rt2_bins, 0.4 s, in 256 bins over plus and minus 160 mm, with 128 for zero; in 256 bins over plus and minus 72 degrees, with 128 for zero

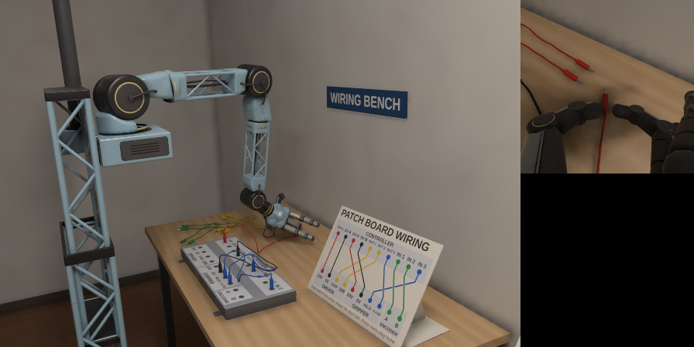R 742 202 32, 72 15 -68, 33 -93 15, 15, tips 0 -20 158, 30 124 157, 0 18 160, -30 123 159. Base. Camera -149 -1488 765, 39 89 -24, 91 -41 -5

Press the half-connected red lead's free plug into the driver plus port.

0 132 129 126 128 128 129 230 128 128 128 128 128 128 128 128 128 128 128 128 128 128 128
